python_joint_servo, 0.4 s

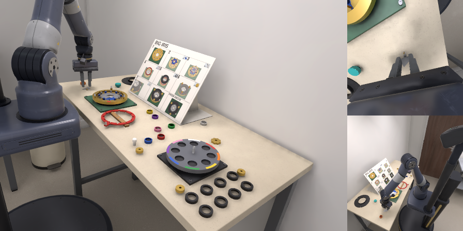R joints -48 38 102 0 41 146, 326 293 30, 0 0 -100, -99 15 0, 21. Torso joints 488. Base. Camera -102 -898 468, 59 68 -43, 78 -61 9
arm.servo_j([-0.832, 0.662, 1.772, 0.001, 0.710, 2.555])
arm.gripper.move(0.021)
torso.move(0.488)
base.move(0.000, 0.000, 0.000)

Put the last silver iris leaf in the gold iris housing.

arm.servo_j([-0.831, 0.695, 1.778, 0.001, 0.670, 2.553])
